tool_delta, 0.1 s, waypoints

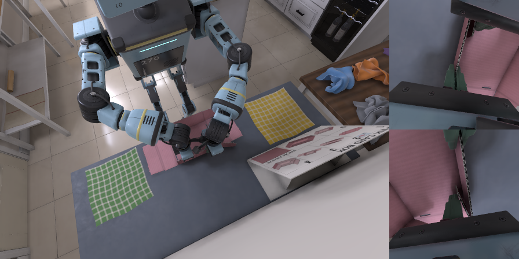R -90 790 272, 0 100 0, 39 0 -92, 0. L 15 778 287, -15 99 1, -40 -7 92, 2. Base. Camera 819, -5 89 45, 100 6 0

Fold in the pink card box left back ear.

R484485494500500500504 L499500504500500498498 B500500500
